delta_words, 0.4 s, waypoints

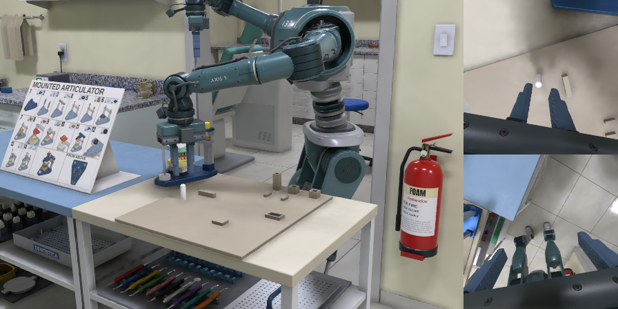R -121 141 1826, 0 100 0, -8 0 100, 110. L -129 385 1270, 0 100 0, 91 0 42, 27. Base. Camera 1332, 0 26 96, 100 2 0

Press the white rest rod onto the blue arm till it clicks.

R right 0 L left 2 down 16 near 5 tipaway 0 B500500500
